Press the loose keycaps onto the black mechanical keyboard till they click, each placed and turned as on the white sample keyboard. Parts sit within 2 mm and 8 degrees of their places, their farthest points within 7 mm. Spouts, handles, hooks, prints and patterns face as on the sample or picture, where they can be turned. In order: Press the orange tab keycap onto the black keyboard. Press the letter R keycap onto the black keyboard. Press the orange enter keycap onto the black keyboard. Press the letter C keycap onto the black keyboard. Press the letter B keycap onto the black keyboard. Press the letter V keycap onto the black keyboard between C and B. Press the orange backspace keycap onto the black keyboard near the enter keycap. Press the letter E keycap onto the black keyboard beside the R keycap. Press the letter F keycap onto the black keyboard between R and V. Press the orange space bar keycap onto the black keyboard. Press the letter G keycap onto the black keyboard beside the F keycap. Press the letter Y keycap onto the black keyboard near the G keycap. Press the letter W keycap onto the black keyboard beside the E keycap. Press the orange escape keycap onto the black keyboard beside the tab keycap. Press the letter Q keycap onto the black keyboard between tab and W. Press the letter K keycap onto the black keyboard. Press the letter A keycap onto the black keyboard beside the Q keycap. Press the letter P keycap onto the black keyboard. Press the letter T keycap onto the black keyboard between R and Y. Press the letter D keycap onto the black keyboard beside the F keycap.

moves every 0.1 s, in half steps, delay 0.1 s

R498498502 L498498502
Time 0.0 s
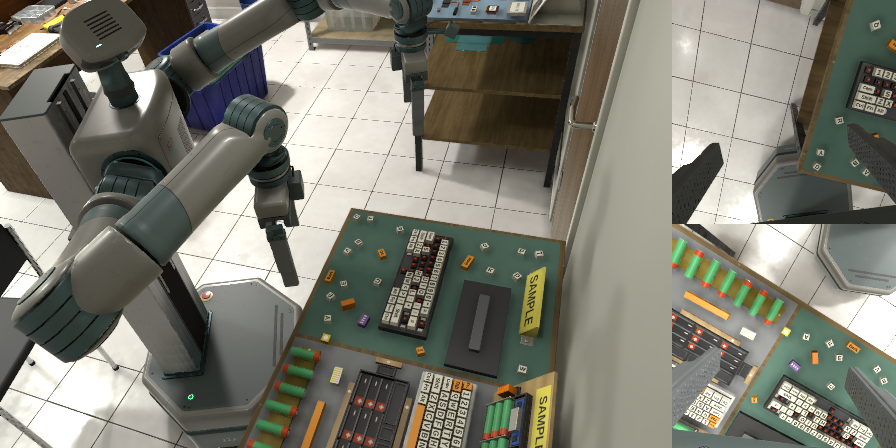C544 R459669405500600500495500600128e400623348 L522680514500600500505500400128e465625576

B503499495
B510495484
B519490468
L502502496 B528484452
B535480440
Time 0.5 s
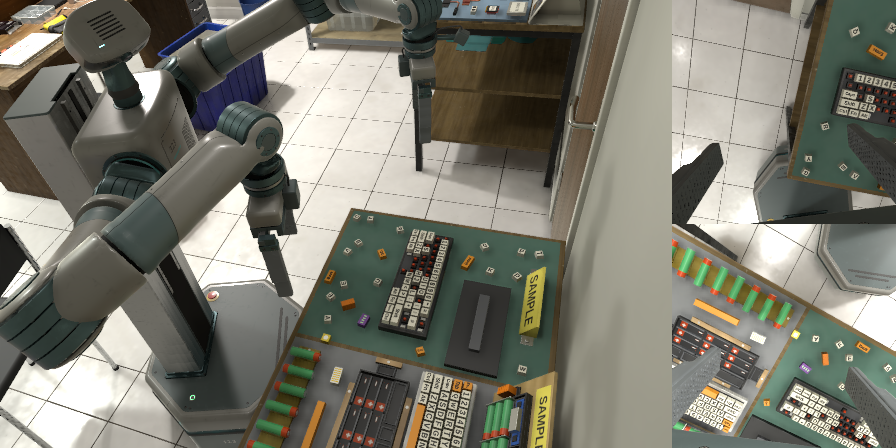C544 R457669400500600500499500600128e397623345 L526679506500600500501500400128e472625569

B540477432
B542476428
B542476428
B538478433
B533481441
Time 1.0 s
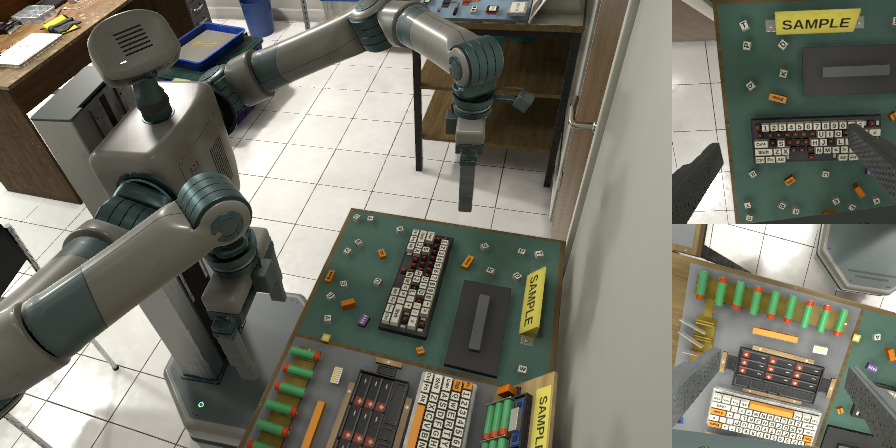C544 R449670361500600500526500597128e377624326 L543680444500600500474500403128e505625526

B527485453
B519490467
B509495484
hold
hold
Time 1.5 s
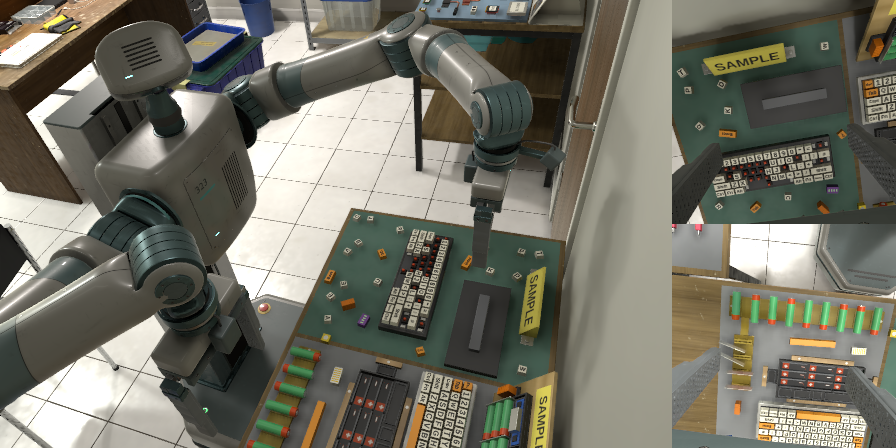C544 R441670344500600501538499592128e363623318 L545680415500600501462501407128e519624497

hold
hold
hold
hold
hold
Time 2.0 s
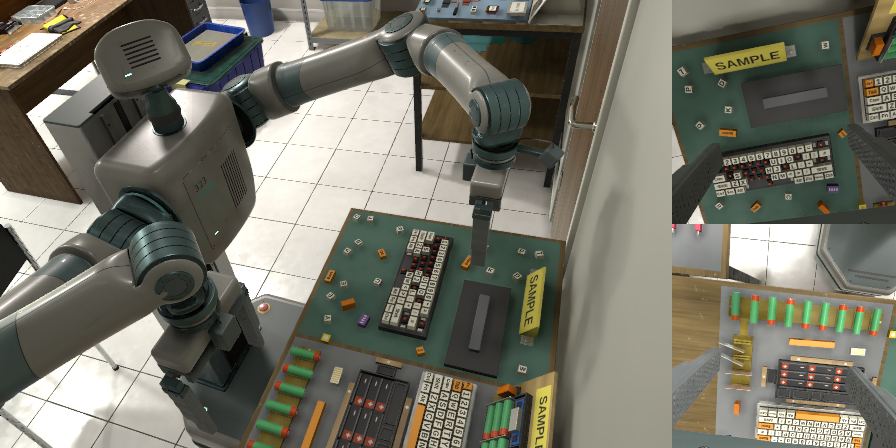C544 R441670344500600500538500593128e363623318 L545680416500600500462500407128e519625496

hold
R506506519500500500460e516502496 L497498523
R514516535500500500460e530504495 L497500541
R527528559500504500460e551504492 L494500571
R537536580498510500460 L495498595
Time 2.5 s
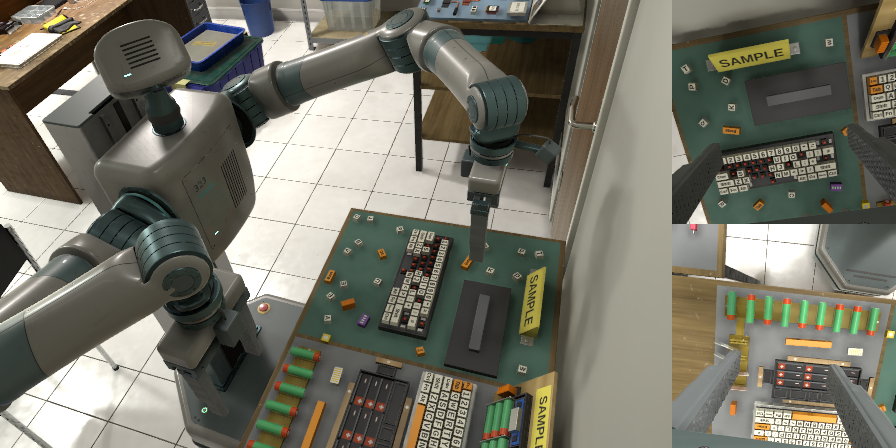C544 R442671347500600500538500593088e365624318 L544680419500600500462500407128e520624499

R543544600498516500460 L491496616
R549550611498520498471 L491496630
R551554617498524498500e596442527 L489498636e509500630
R553556617500524498500e605438536 L490498640e503502631
R553558617500526498500e616436545 L490500640e495506629
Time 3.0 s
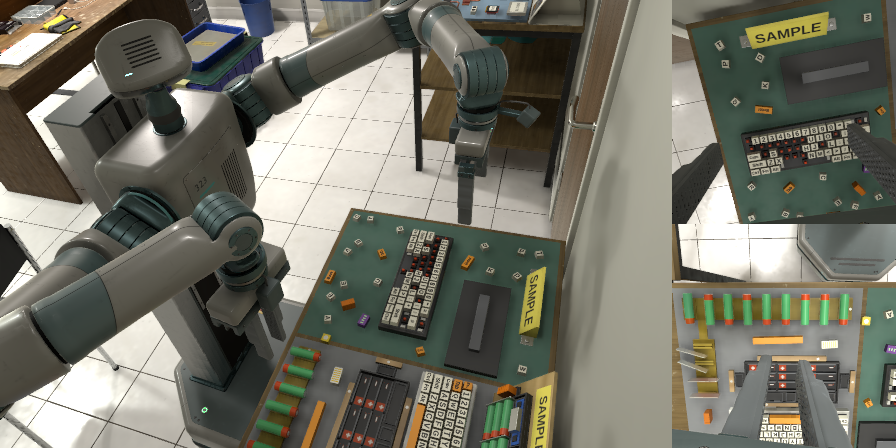C544 R452681368500600498549502587026e381617320 L543680444501600500462500407128e523624523

R554556619500524496500e623442555 L490498640e490510628
R554556619498524496500e632448564 L489498638e484514627
R554556619498524496500e637454571 L488498640e480518625
R554556619500526496500e638460581 L488498640e474520622
R553556617500526496500e637466589 L487498638e469522620
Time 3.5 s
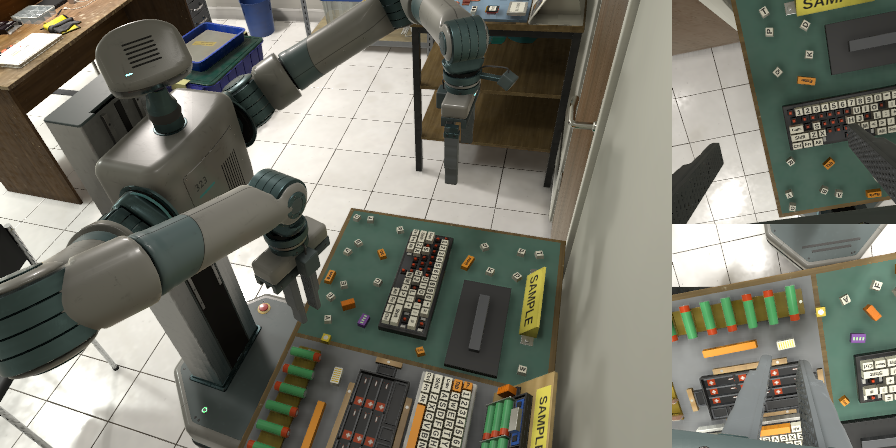C544 R463694392500600496564503577026e406604332 L541680472500600500462500407128e521625552

R553556617500524498500e636474599 L489498638e463526617
R553556617500524498500e635482606 L489500636e458528613
R555558617500524496500e629492612 L489498638
R553558617500526496500e622500617 L487498636
R553558615500524496500e614508622 L487498636
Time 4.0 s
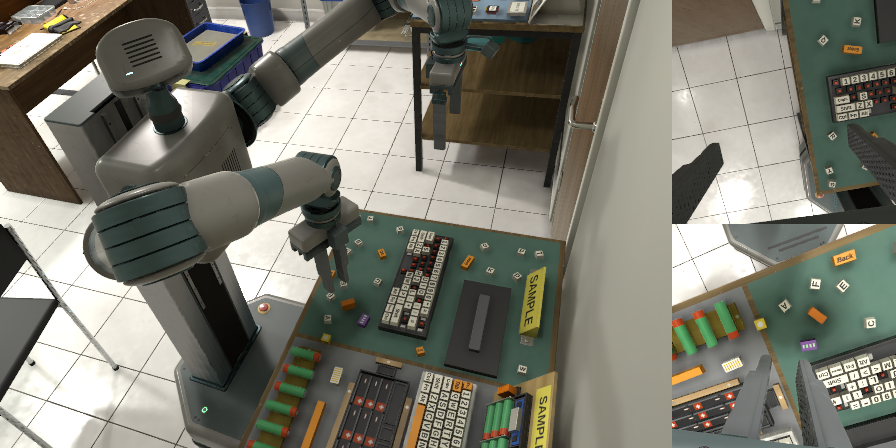C544 R475706416500600494576503564026e435598353 L540680501500600500462500407128e513631577

R553556615500524496500 L487498636
R555556615500524496500 L489498636
R555556615499524494500 L489498634
R553558613497524494500e583532629 L489498630
R553558611497524494500e573536631 L488498626
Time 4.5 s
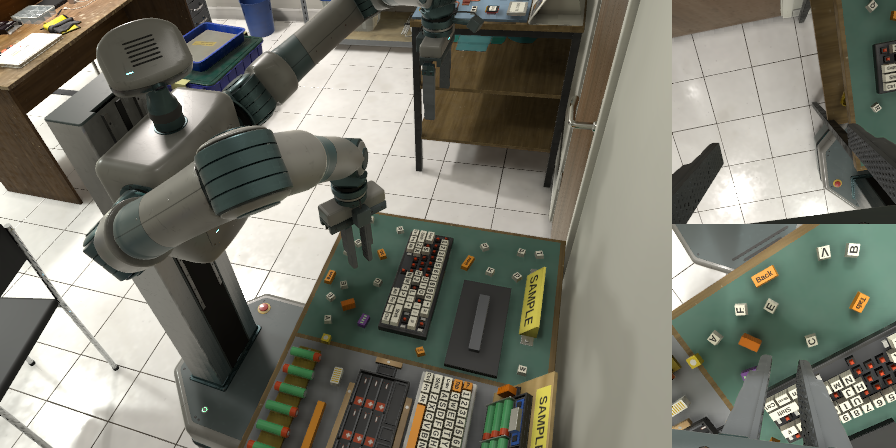C544 R486718440501600492587503550026e457601378 L538680530500600499462499407128e500639599

R548564605500524496500e567544625 L489496612
R545570596500524496500 L491498596
R535574575500524496500e552560589 L492498569
R524572552499524494500e548572555 L493498547
R513560529499520494500e539568524 L495496527
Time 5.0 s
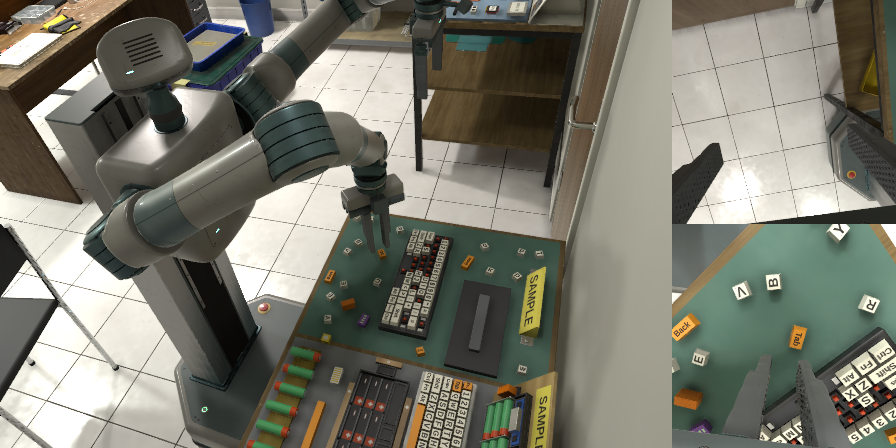C544 R495731459501600490593502535026e470610403 L536680550500600499462499407128e489647611

R506546513500516496500e529556507
R500528504e518538502
hold
hold
hold
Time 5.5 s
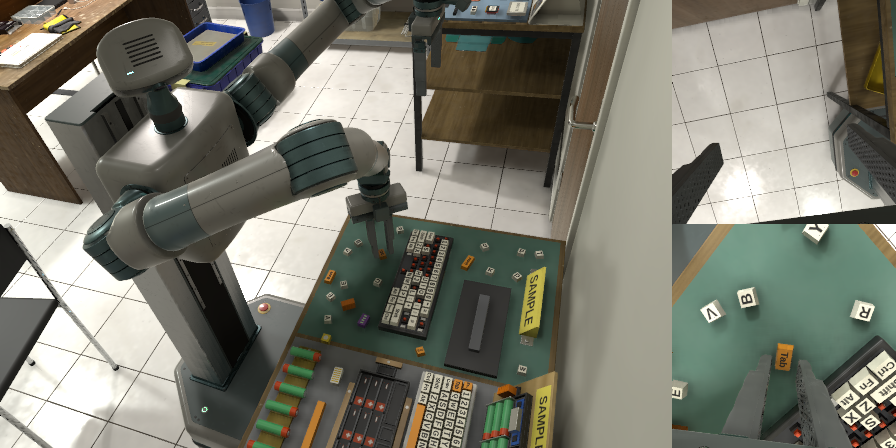C544 R497740463502599490597501525026e476620406 L536680553500600500462500407128e487648612

hold
hold
hold
R496496496 L496496496
hold
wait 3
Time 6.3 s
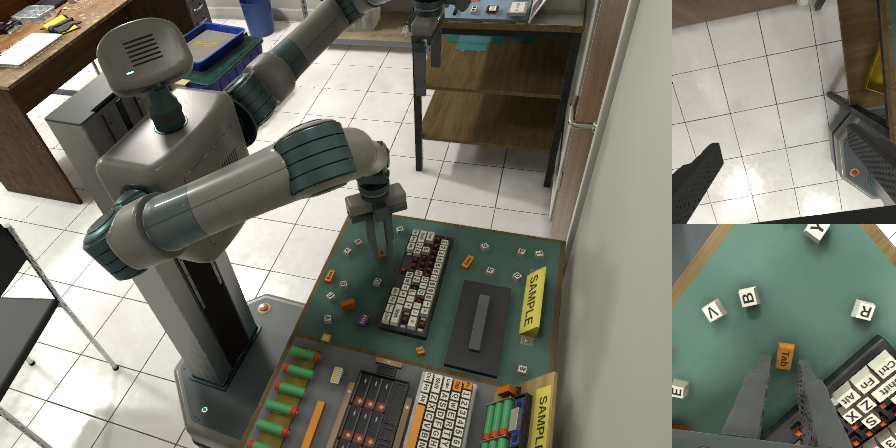C544 R497740463502599490597500526026e476620406 L536680553500600500462500407128e487648612

R498506498
R498514496
R498514496
R498510498
hold
L496496498
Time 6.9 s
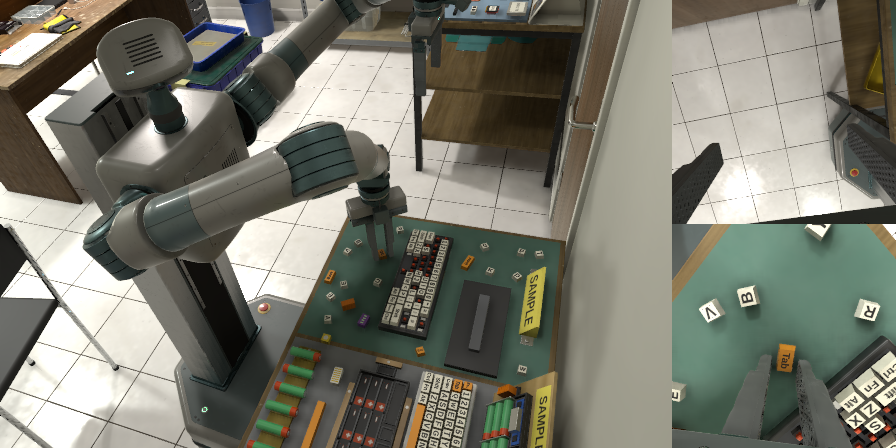C544 R497742463502599490597500525026e476621406 L536680553500600500462500407128e487648612

hold
R498498498502500498486
hold
hold
hold
R498490500
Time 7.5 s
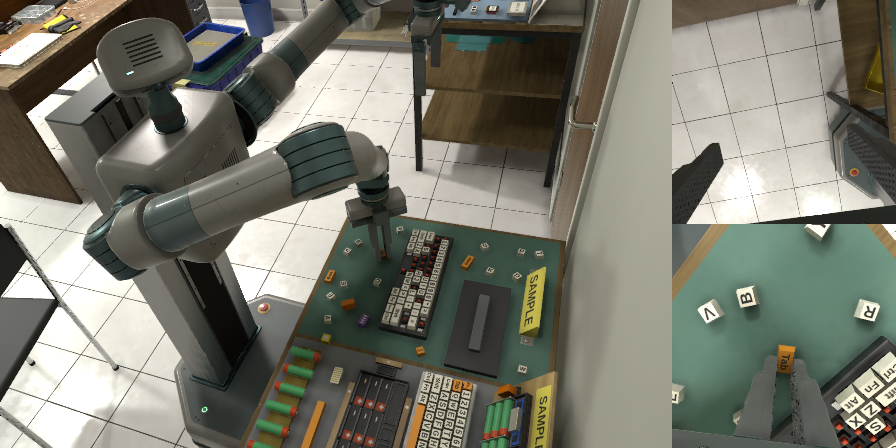C544 R497742463503599490597499525015e476621406 L536680553500600500462500407128e487648612

R498478500
R504460500500504500500
R514444500500512500500
R537440504500522500500
R563446507500530500500
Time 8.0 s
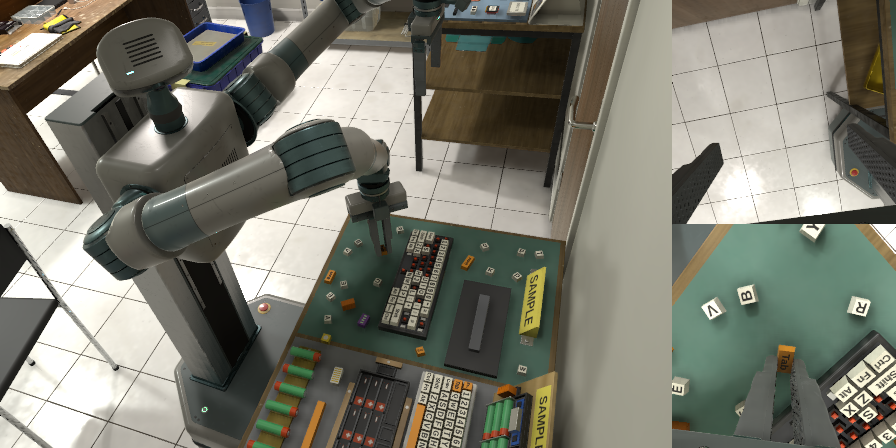C544 R498738463503599490597499525015e475618405 L536680553500600500462500407128e487648612

R586460510500536500500
R600476511500540500500e518530530
R602490513500542500500
R598498511500542500500e528560533
R586504510500542498500e529568525
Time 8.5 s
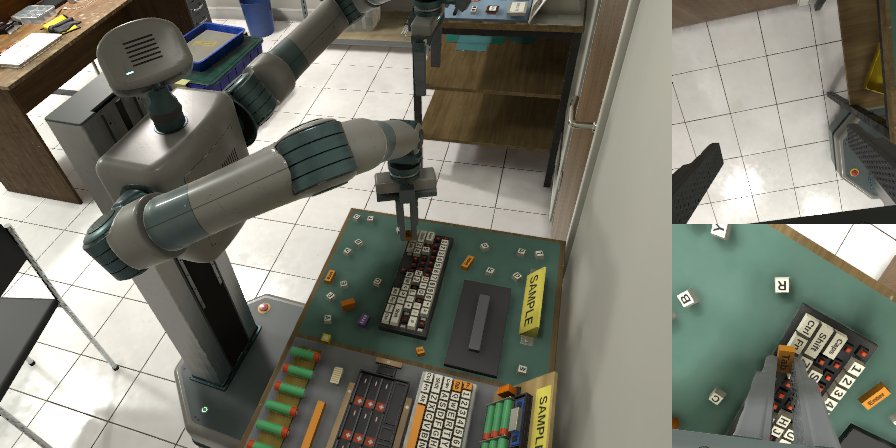C544 R515730465500599490600500498015e477621408 L536680553500600500462500407128e487648612

R569510508500542498500e525564525
R551516504500538498500
R528520503500530498500
R512516501500520498500e509530507
hold
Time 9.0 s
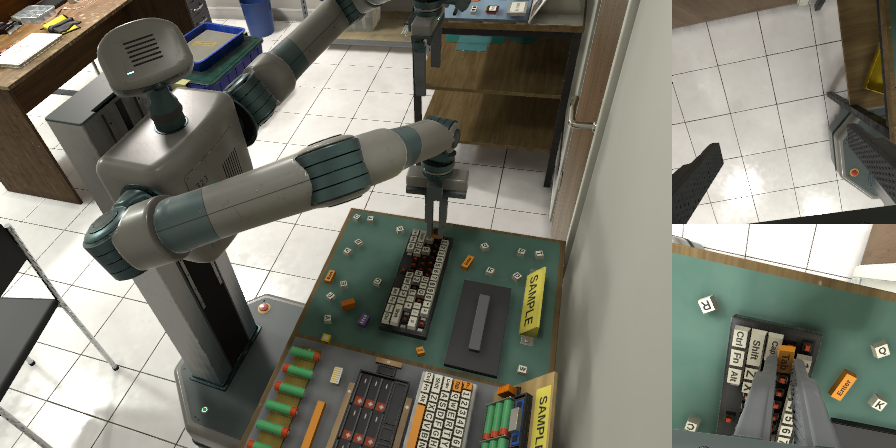C544 R529732467496599490595501470015e481632413 L536680553500600500462500407128e487648612

hold
hold
hold
hold
hold
R498508500
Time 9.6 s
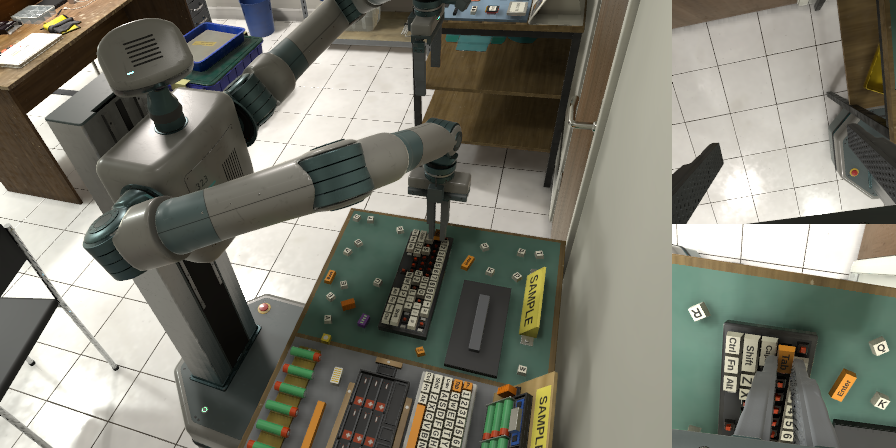C544 R530733467497599490594500466015e482634412 L536680553500600500462500407128e487648612

R498514500
hold
R498506500500502500508
hold
hold
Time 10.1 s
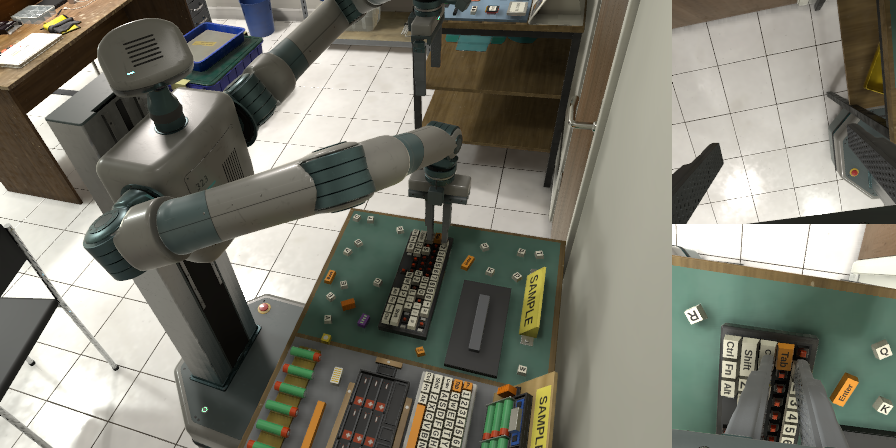C544 R530736467496599490594500465023e482635413 L536680553500600500462500407128e487648612

hold
R498496500502500500500
R501494506511500495500
R502488514521500492500
R501486512519500492500
R501486506511500495485
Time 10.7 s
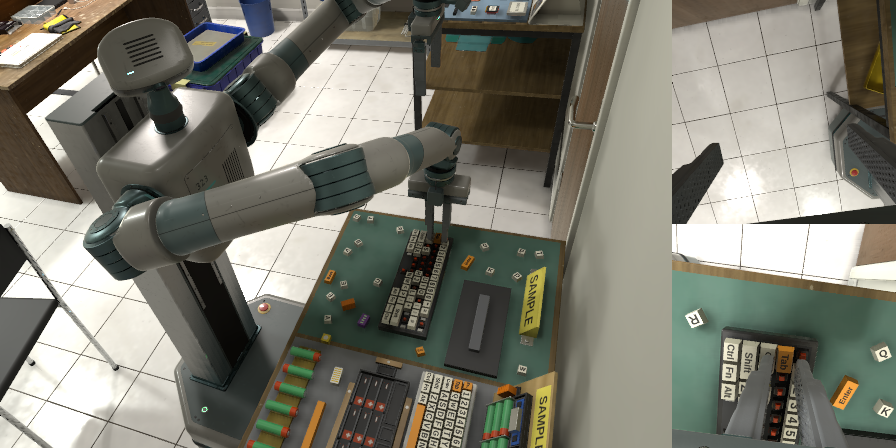C544 R530735468497600493594500465023e482635410 L536680553500600500462500407128e487648612

R498494502
R498500502502500500500
R498504500
R498506498
R498512498
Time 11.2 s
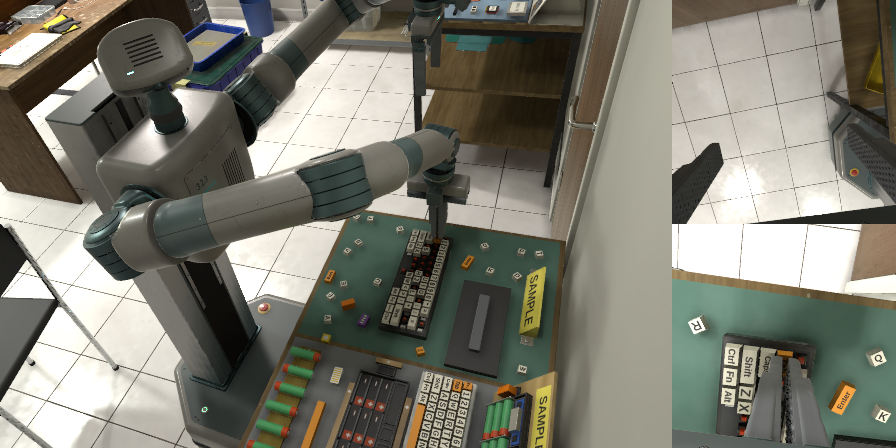C544 R531734469500600500594500465005e481634407 L536680553500600500462500407128e487648612

R496518498
R496526500
R498532498
R496532498
R496534498
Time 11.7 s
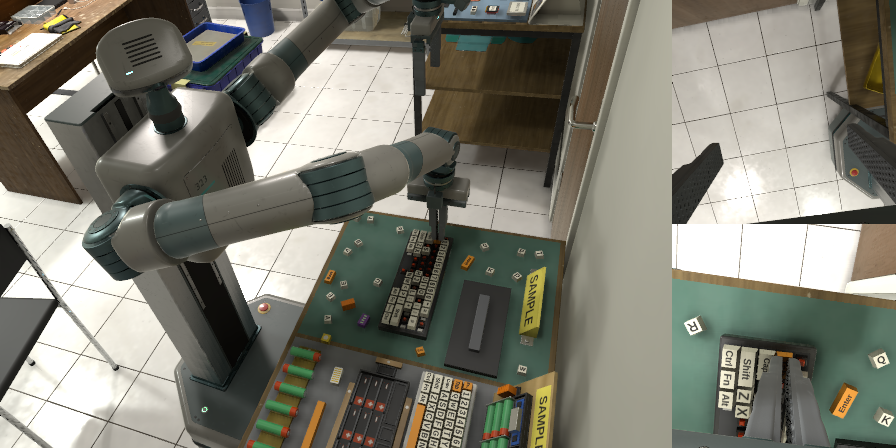C544 R531736469501600500594500465005e482636407 L535680553500600500462500407128e487648612

hold
hold
hold
hold
R496508498
R494486501
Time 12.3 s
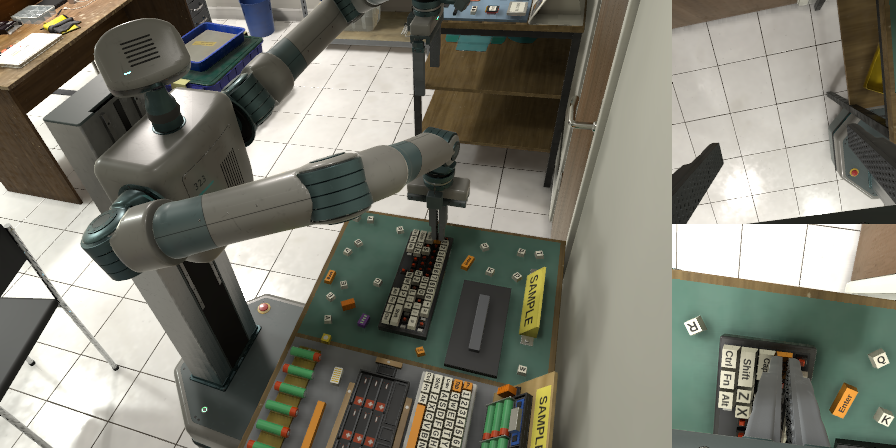C544 R531736469501600500594500465005e482636407 L535680553500600500462500407128e487648612

R487470506
R476458515500498500521
R453456529502490500500
R437470545504482500500
R422488555506470499500e495480511
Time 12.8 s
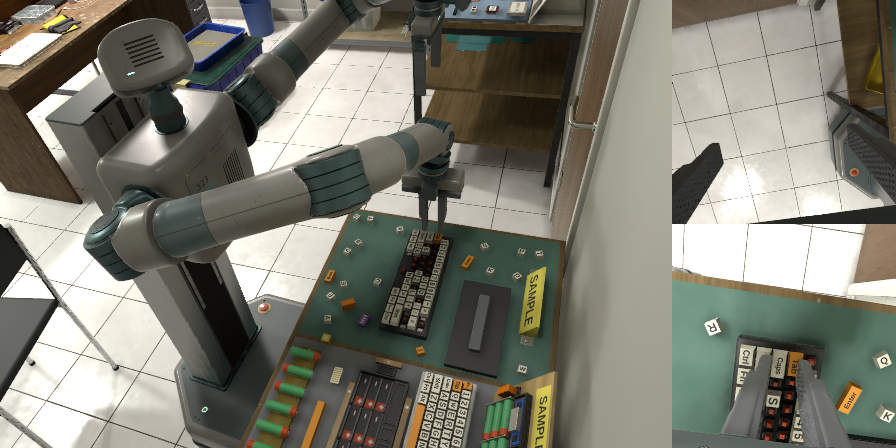C544 R527731472500600501595500468026e481632407 L536680553500600500462500407128e487648612

R418500560508464501500e497488512
R422516557508458501500
R433530550510456501500
R452542536510456499500
R468546522510458499500
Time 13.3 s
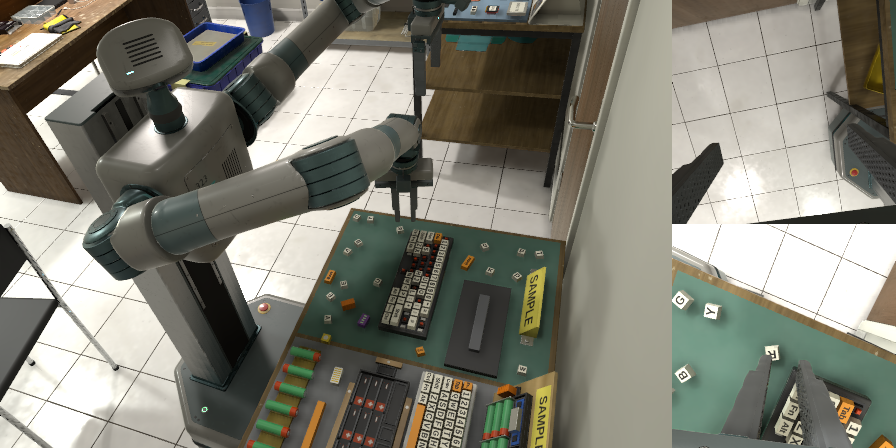C544 R513732483500600505600501491026e480630409 L536680553500600500462500407128e487648612

R483540512508464499500
R491530505506472499500
R496516502504482498500
hold
hold
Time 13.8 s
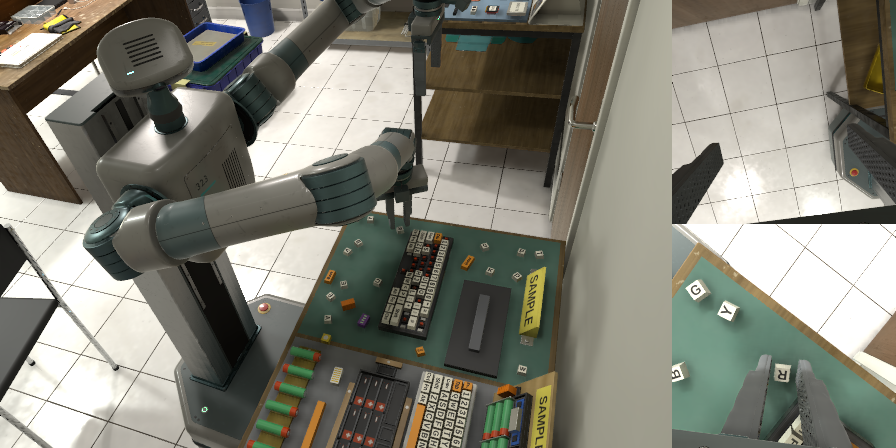C544 R509740486498599510599500516026e482637407 L536680553500600500462500407128e487648612

hold
R498506498
R498512498
R498514500500500502500
R498508500500500502485
hold
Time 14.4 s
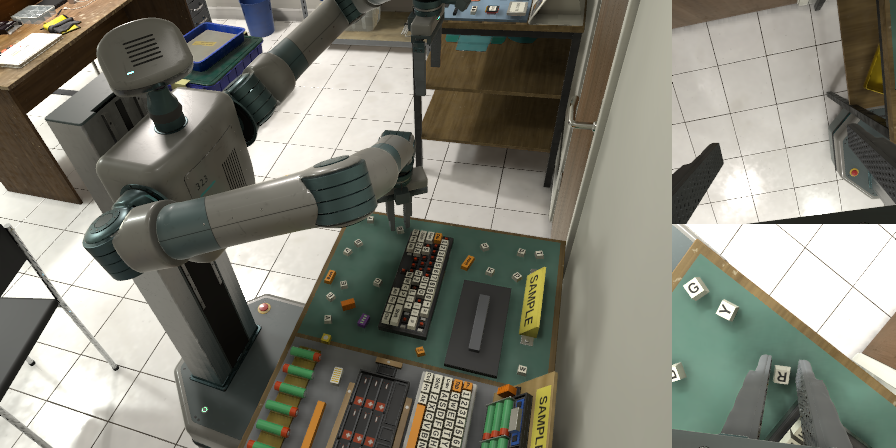C544 R509742486499599510599500517026e482638407 L536680553500600500462500407128e487648612

R496500498
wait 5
R498496498
R498482498
R499462494500498500500
R505442477500484498500
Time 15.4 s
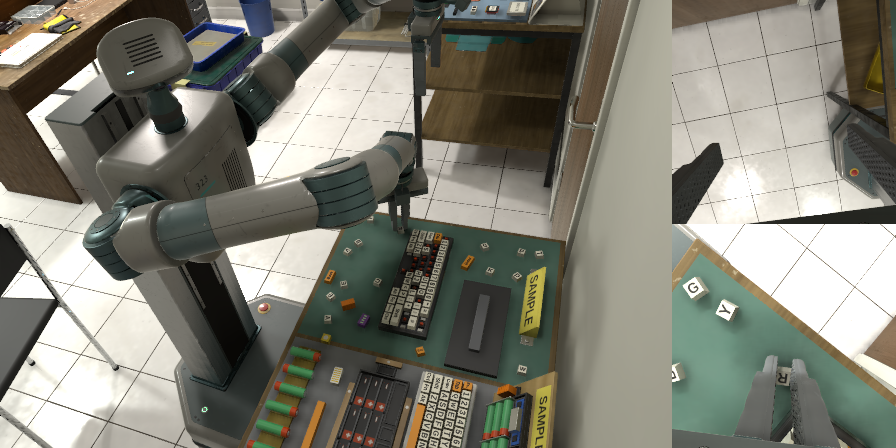C544 R509742486498599510599500517014e483638407 L536680553500600500462500407128e487648612

R515432452500464498500
R529442416500442500500
R540460387500426500500
R546480372500418502500
R544494374500414500500e489536421
